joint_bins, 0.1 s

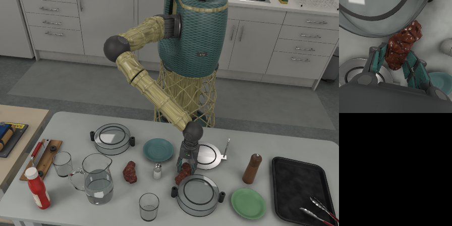R joints 104 34 53 89 102 61 71, 829 -197 35, 3 -1 -100, -37 -93 0, 52. Torso joints 568. Base. Camera 1621 -478 1071, -74 16 -65, 16 99 7

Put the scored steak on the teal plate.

131 129 128 130 129 130 128 111 128 128 128 128
